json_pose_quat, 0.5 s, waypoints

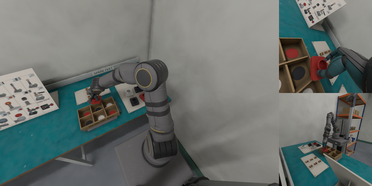R 511 198 898, 0 0 -100, 90 44 0, 19, tips 13 17 104, 13 61 105, 5 38 53. Base. Camera 7 125 1485, 54 -28 -79, -46 -89 0
{"arm": {"position": [0.511, 0.198, 0.898], "rotation": [0.001, -0.528, -0.849, -0.001], "gripper": 0.019, "thumb": [0.013, 0.017, 0.104], "index": [0.013, 0.061, 0.105], "middle": [0.005, 0.038, 0.053]}, "base": [0.000, 0.000, 0.000]}

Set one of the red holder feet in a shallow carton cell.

{"arm": {"position": [0.471, 0.291, 0.886], "rotation": [0.002, -0.343, -0.939, -0.003], "gripper": 0.004, "thumb": [0.015, 0.037, 0.099], "index": [0.015, 0.042, 0.100]}}
